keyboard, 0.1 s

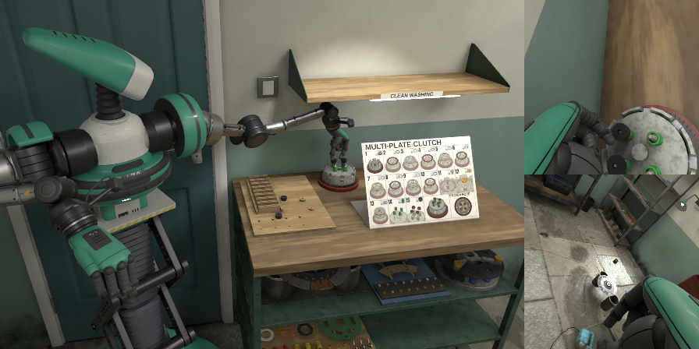R -252 523 567, 10 99 -9, 80 -13 -58, 5, tips 15 32 125, 16 61 126, 7 43 74, -10 40 66, -21 39 59. L 312 687 1554, -17 98 -13, -74 -21 -64, 25, tips 15 -19 124, 15 -74 125, 6 -43 74, -10 -40 66, -21 -39 59. Base. Camera 801, 0 44 90, 100 0 0

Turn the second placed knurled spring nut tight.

L> d4 w1
